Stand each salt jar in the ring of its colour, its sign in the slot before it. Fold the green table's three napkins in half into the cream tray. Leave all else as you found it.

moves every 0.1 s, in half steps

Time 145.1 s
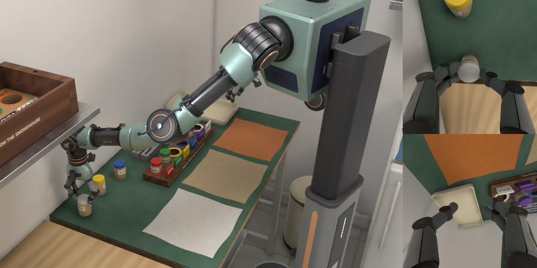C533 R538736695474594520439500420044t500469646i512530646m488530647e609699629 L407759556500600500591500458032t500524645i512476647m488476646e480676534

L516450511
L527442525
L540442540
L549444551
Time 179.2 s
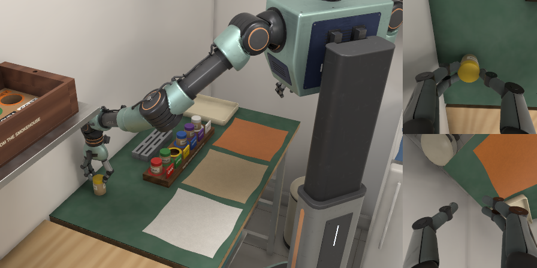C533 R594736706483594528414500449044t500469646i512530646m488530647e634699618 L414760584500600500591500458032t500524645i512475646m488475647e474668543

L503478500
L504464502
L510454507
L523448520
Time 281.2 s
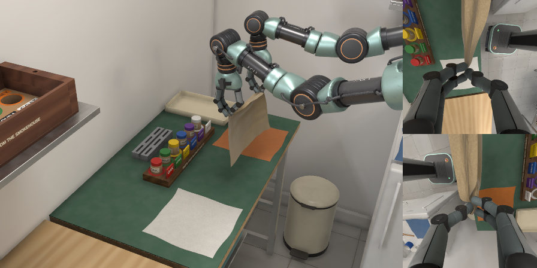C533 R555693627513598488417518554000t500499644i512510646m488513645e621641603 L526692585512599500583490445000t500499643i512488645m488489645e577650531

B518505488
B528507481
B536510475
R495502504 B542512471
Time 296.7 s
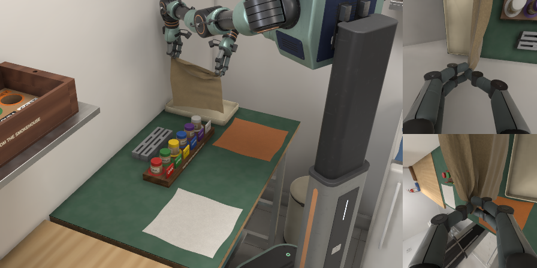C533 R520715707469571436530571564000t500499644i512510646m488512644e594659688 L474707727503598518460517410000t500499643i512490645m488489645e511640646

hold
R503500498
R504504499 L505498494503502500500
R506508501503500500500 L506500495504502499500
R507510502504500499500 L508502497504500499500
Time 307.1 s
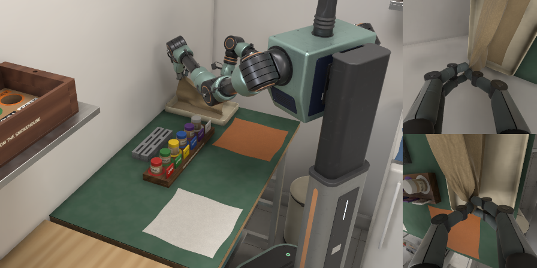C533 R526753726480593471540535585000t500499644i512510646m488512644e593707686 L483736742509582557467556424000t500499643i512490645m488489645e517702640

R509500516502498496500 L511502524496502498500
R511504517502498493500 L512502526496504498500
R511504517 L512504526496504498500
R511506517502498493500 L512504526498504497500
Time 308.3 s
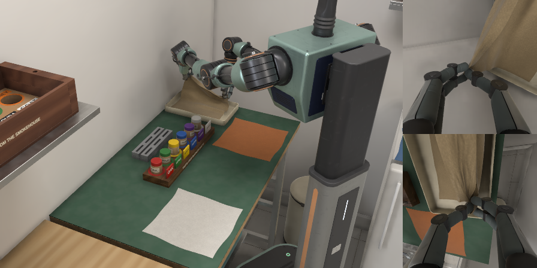C533 R531759737490597480541522588000t500499644i512510646m488512644e593702691 L489743758512575565471566430000t500499643i512490645m488489645e517690647

R506510505 L509508508512496499500
R504506502 L506506505507498500500
R504502499502500499500 L504500499504498499500
L503496498503500500500
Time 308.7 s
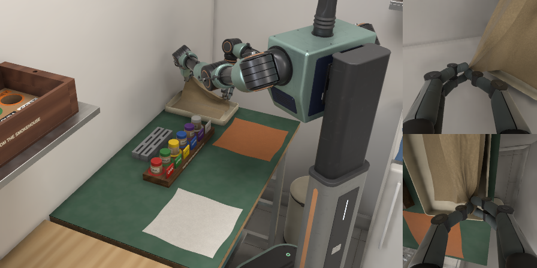C533 R531761738491598482541520589000t500499644i512510646m488512644e593702691 L490745760512571569473570433000t500499643i512490645m488489645e517691647

hold
hold
hold
hold
R502498496 L500496493
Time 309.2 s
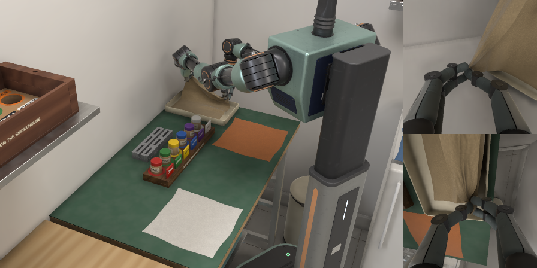C533 R532761738491598482541520589000t500499644i512510646m488512644e593702691 L490745760512571570473570434000t500499643i512490645m488489645e517692647

R500496493498500501500 L499498488498500501500
R499496488497500502500 L496502485496500501500
R497496487495500504500 L495504481493502500500
R496496485494500502500 L493506478493502500500
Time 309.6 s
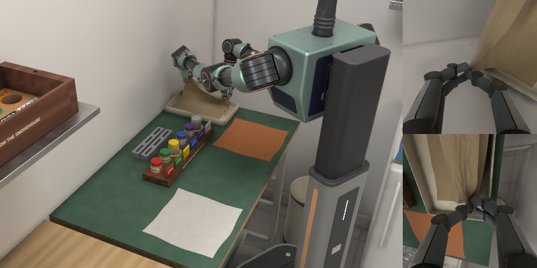C533 R531761736489597480541523588000t500499644i512510646m488512644e593702691 L489746757512573567472567432000t500499643i512490645m488489645e517692646

R496496485492500503500 L491508474491502502500
R495494484492500503500 L491510474491502502500
R495496484492500503500 L491510474491502502500
R494496482492500503500 L493512475491502502500
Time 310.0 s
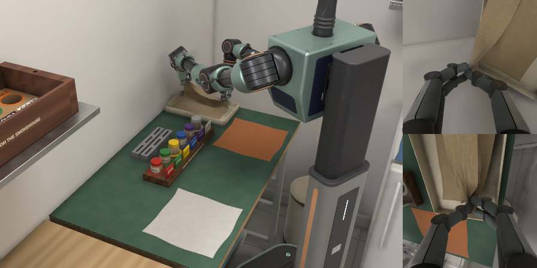C533 R529760734488596475540528587000t500499644i512510646m488512644e593702691 L486748753512577562470563428000t500499643i512490645m488489645e516693645

R495498484494500505500 L493512475491504502500
R495498484494500505500 L495510476491504502500
R495498484492500503500 L492510476492502503500
R495498484492500503500 L493512478494500502500
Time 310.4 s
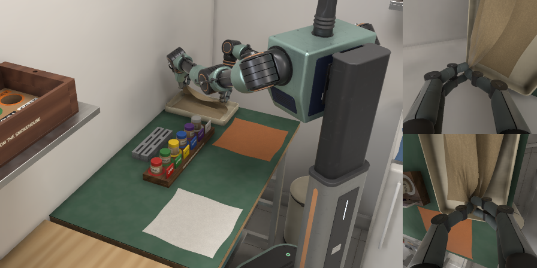C533 R528760731485594470540534585000t500499644i512510646m488512644e593702691 L484751749512581558468558425000t500499643i512490645m488489645e515693645

R495500484492500503500 L492514476494500502500
R497502482492500503500 L492512476494500502500
R495502484494500505500 L493512478496502501500
R497504482494500505500 L491512479496502501500
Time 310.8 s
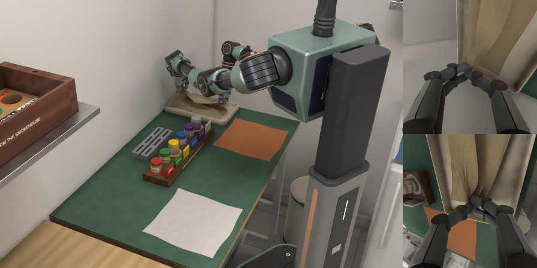C533 R526761728483592466539538584000t500499644i512510646m488512644e593702691 L482754745511583555467555423000t500499643i512490645m488489645e514695643

R497506482492500503500 L491514479494500502500
R495506484492500503500 L491514479494500502500
R495506484492500503500 L494514479494502502500
R496506485494500505500 L494512479
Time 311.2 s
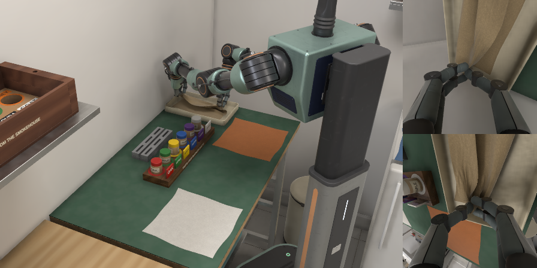C533 R525763724481590460537544581000t500499644i512510646m488512644e592701691 L480758741511585551466551421000t500499643i512490645m488489645e513695643

R497504487495500504500 L495510484497500502500
R500502490497502502500 L496508485496500501500
R500500490 L498502491
R502500493498500501500
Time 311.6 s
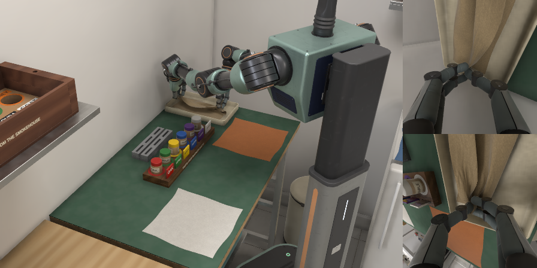C533 R524764723479588458537547580000t500499644i512510646m488512644e593702691 L479760739510586549465550420000t500499643i512490645m488489645e512695642

L504498495
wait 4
L505496496
hold
L505496496
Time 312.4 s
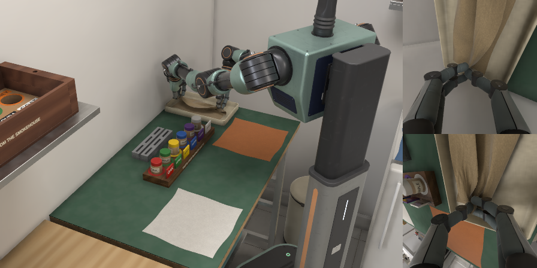C533 R524764723479588458537547580000t500499644i512510646m488512644e593702691 L479760739510586549465550420000t500499643i512490645m488489645e512696642

L505496496
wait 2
R502498496 L502500496
R501500494 L502502493
R500504493498500501500 L502506493503498500500
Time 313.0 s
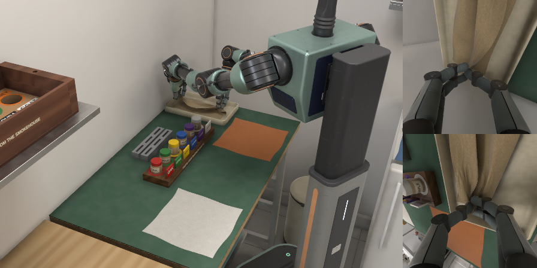C533 R524764723479588458537547580000t500499644i512510646m488512644e593702691 L479761739510586549465550420000t500499643i512490645m488489645e512696642

R500506490496500501500 L501510492
R500506490 L500514493
R499508488497500502500 L500514493504500502500
R497508490497500502500 L501512492
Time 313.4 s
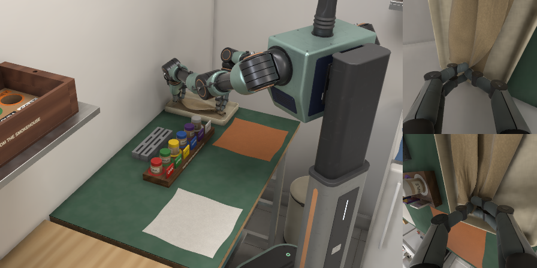C533 R523766721478587456537549579000t500499644i512510646m488512644e592701692 L479764739510586551466551421000t500499643i512490645m488489645e513698641

R499506488497500502500 L501512492
R500502493 L501506494501498502500
R502502493498500501500 L501504494
hold
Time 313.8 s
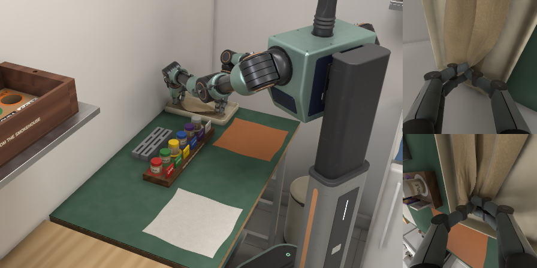C533 R522768720477586454536551578000t500499644i512510646m488512644e592700692 L478767738509585552466551421000t500499643i512490645m488489645e513699640

hold
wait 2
R502498496
Rt500514492i500485494m500492497 Lt500488492i500509496m500512495
Rt500500497i500495497m500499499 Lt500500498i500503499m500505498
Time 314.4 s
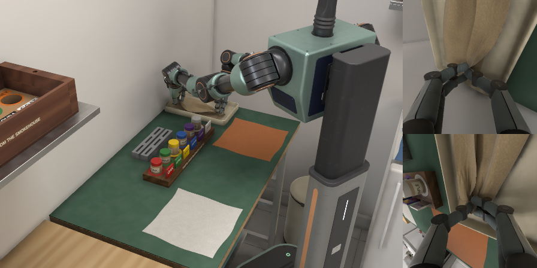C533 R522768720477586454536551578000t500499644i512510646m488512644e592700692 L478767738508585552466551421000t500499643i512490645m488489645e513699640

Rt500485501i500506500m500506502 Lt500515502i500495502m500496501
Rt500480502i500511500m500509502 Lt500519503i500492502m500493501
Rt500480502i500513501m500509502 Lt500519503i500492502m500491502
Rt500490501i500507501m500505501 Lt500509501m500495501
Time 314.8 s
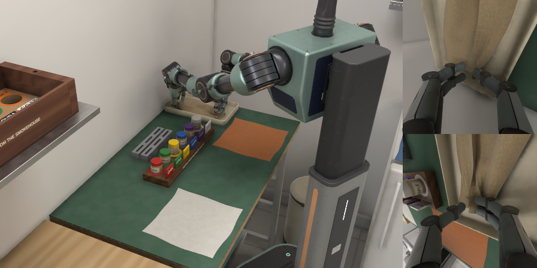C533 R522768720477586454536551578021t500480645i512519646m488519646e592700692 L478767738508585552466551421016t500517645i512483646m488484646e513699640

Li500498500
Rt500501500
Rt500501500
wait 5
R505494496 L505494496
R506490498 L505490496
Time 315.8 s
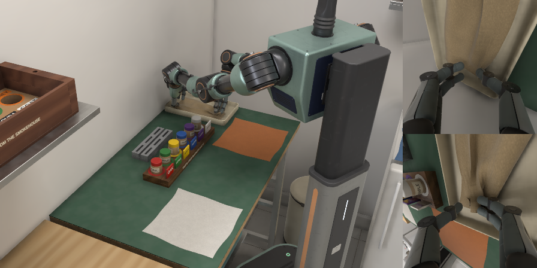C533 R522767719477586454536551578026t500478645i512521647m488521646e592700692 L478766738508585552466552421021t500520645i512482646m488482647e513699640

R504484499 L505482496497502500500
R506476501 L503476498494502499500
R506468501 L502466499493502500500
R507464500 L504462499490504500500
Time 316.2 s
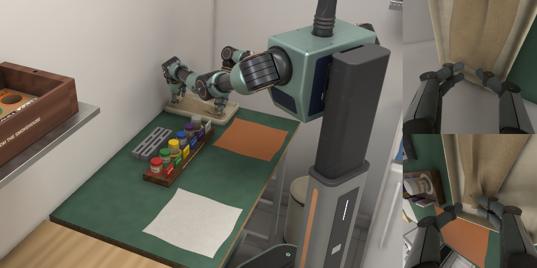C533 R523763720477586454536551578026t500478645i512521647m488521646e593702691 L478762738509587549465549420021t500520645i512482646m488482647e513698641

R507464500 L506462498492504499500
R506466501 L505462496492502499500
R503472500 L504472495493502500500
R503480500 L503476498496502501500
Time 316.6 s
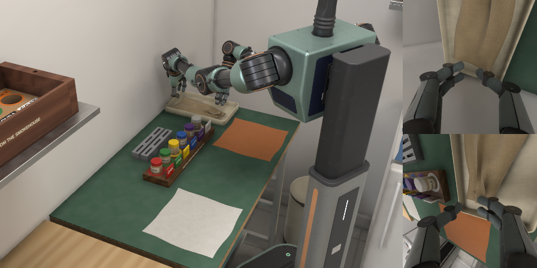C533 R523757721477586454536551578026t500478645i512521647m488521646e593703690 L479755738510590543463544418021t500520645i512482646m488482647e512693643

R503488498 L505488496
R503492498
L502496496
hold
hold
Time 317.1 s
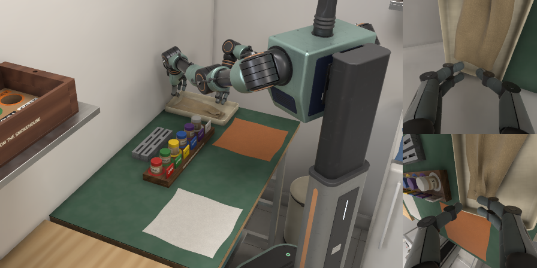C533 R523756721477586454536551578026t500478645i512521647m488521646e593703690 L479754738511590543463543418021t500520645i512482646m488482647e512693644

hold
R503498500t500503500i500497500m500497500 L504496495499496498500t500504500i500496500m500495500
Rt500505499i500496499m500497499 L505496494498494497500t500512500i500487500m500487500
R505498504502502499500t500502500i500497500m500497500 L508496491498490497500t500520500i500480500m500480500
R505496504t500505499i500496499m500496499 L510498490496484495500t500525500i500475500m500475500
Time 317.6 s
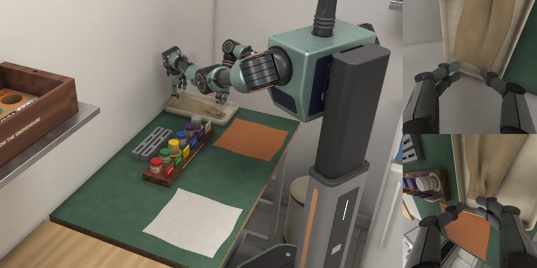C533 R523756721477586454536551578020t500481645i512519646m488519646e593703691 L479754738511590542466543416036t500527646i512474647m488474647e512693644

R506496505503504498500t500500501i500500501m500499500 L513498487497480492500t500527500i500473500m500473500
R506498505i500501500 L514496489497478492500t500525500i500472500m500473500
R506500505503504498500m500501501 L513498487497478492500t500527499i500473499m500473499
R506500505503504498500t500499500 L514498489496476491500t500519500i500484500m500484500
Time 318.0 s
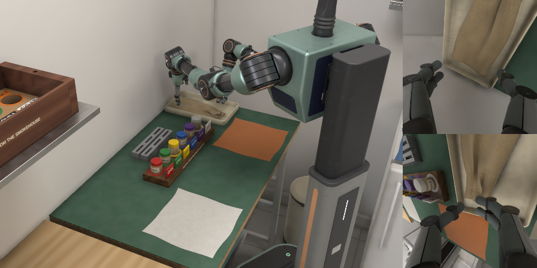C533 R524756723477587456539549578019t500482646i512518646m488517646e593703691 L481754736509591541483542411110t500564646i512436647m488437648e515698642

R506498505504504499500 L515498486494476492500t500510500i500490499m500489499
R506498505504502499500 L514496489494476492500t500504500
R506498505503502498500 L513498487496476491500
R506500505503504498500 L511498489497476492500i500499500
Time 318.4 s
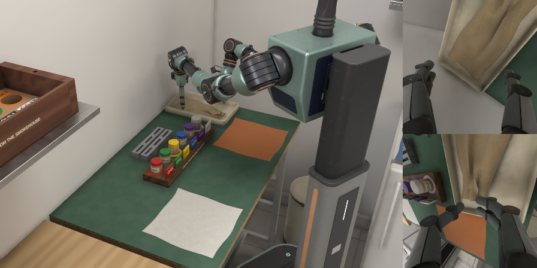C533 R525756724478588459541547578020t500481646i512518646m488518647e594703690 L484754734507592539501539408126t500575646i512427646m488426647e518701641

R505500504503504498500 L513498487497478492500
R507500502503502498500 L514498489496478491500
R505498504503502498500 L514498489494478492500
R505500504504504499500 L514500489494476492500
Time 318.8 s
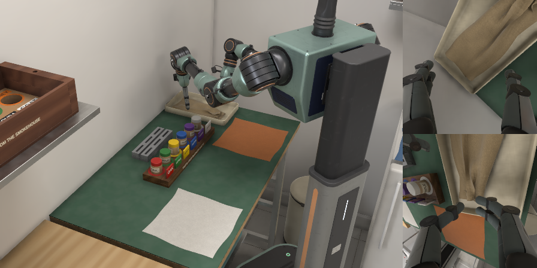C533 R526756725478589461543545578020t500481646i512518646m488518647e594704690 L485754732507593537516536408126t500576646i512426646m488426647e520704640

R505500504504504499500 L514498489497476492500
R504500502503504498500 L513498487497476492500
R504500502 L513498487496476491500
R504500502503502498500 L514500489494476492500
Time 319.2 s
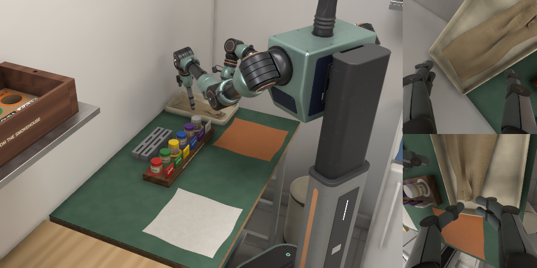C533 R527757727479591464546542578020t500481646i512518646m488518647e594705690 L488755730506593535536531412126t500576646i512426646m488426647e523706639

R504502502504502499500 L514498489494476492500
R504502502504504499500 L514498489496478491500
R506502501503504498500 L514498489496478491500
R504500499503504498500 L516500488496476491500
